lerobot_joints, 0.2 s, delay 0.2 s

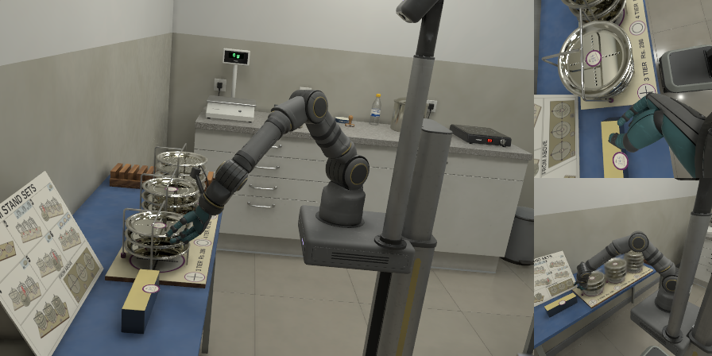R joints -32 37 15 90 132 -42 35, 524 310 971, 80 36 -47, -23 -54 -81, 9, tips 13 24 104, 13 54 105, 5 37 63. Torso joints 584. Base. Camera 351 1530 1511, -4 -96 -29, -99 1 10
{"j1.pos": -31.6, "j2.pos": 36.7, "j3.pos": 14.8, "j4.pos": 90.1, "j5.pos": 132.3, "j6.pos": -42.0, "j7.pos": 35.0, "grip.pos": 11, "thumb_x.pos": 12.5, "thumb_y.pos": 23.9, "thumb_z.pos": 104.4, "index_x.pos": 12.7, "index_y.pos": 53.9, "index_z.pos": 105.2, "middle_x.pos": 5.4, "middle_y.pos": 36.6, "middle_z.pos": 62.6, "t1.pos": 584.0, "forward.pos": 0.0, "left.pos": 0.0, "turn_left.pos": 0.0}

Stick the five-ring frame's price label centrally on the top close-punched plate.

{"j1.pos": -44.7, "j2.pos": 48.0, "j3.pos": 1.8, "j4.pos": 89.9, "j5.pos": 113.2, "j6.pos": -16.5, "j7.pos": 63.9, "grip.pos": 10, "thumb_x.pos": 12.8, "thumb_y.pos": 24.4, "thumb_z.pos": 105.0, "index_x.pos": 13.1, "index_y.pos": 54.7, "index_z.pos": 104.9, "middle_x.pos": 5.4, "middle_y.pos": 36.7, "middle_z.pos": 63.0, "t1.pos": 584.0, "forward.pos": 0.0, "left.pos": 0.0, "turn_left.pos": 0.0}
